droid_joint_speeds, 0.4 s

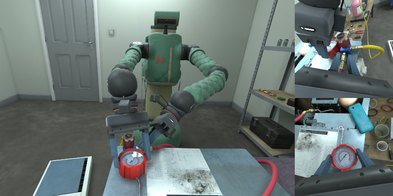R joints 76 10 -38 33 -135 70 -9, 1204 -203 37, 49 18 -85, 34 -94 -1, 75. L joints 80 6 -82 48 -86 31 -59, 1129 -175 24, 54 -66 -52, -81 -23 -55, 23. Torso joints 460. Camera 1543 -183 336, -94 3 -34, 2 100 4

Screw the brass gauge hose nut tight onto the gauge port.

[0.00, 0.00, 0.00, 0.00, 0.00, 0.00, 0.00, 0.41, 0.02, -0.25, 0.32, -0.62, 0.54, 0.71, -0.18, 0.73, 0.000]
